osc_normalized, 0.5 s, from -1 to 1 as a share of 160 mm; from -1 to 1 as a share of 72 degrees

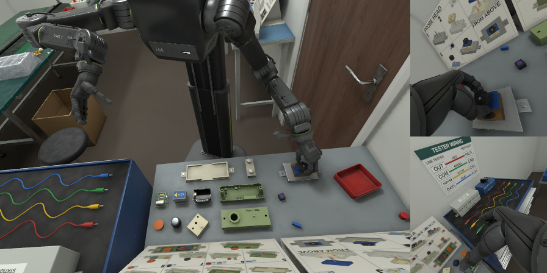R 482 -65 1190, 39 71 -58, 75 -61 -25, 81, tips 13 -10 103, 18 89 104, 3 90 105, -11 90 102, -24 88 86. L 250 533 860, 1 0 -100, -62 -79 0, 30, tips 13 -18 104, 21 -60 105, 7 -61 105, -8 -35 47, -18 -35 43. Base. Camera 745 453 1563, -55 -35 -76, -40 91 -13

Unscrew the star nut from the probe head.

[-0.002, 0.001, 0.001, 0.000, 0.000, 0.000, -1.00, 0.000, 0.000, 0.000, 0.000, 0.000, 0.000, 0.000, 0.000, 0.000, 0.000, 0.000, 0.000, 0.000, 0.000, 0.000, 0.003, 0.000, 0.002, -0.001, -0.002, 0.003, 0.63, 0.002, -0.002, -0.008, 0.004, -0.004, 0.000, 0.000, -0.002, -0.003, -0.006, -0.005, -0.006, 0.000, 0.000, 0.000, 0.000, 0.000, 0.000]
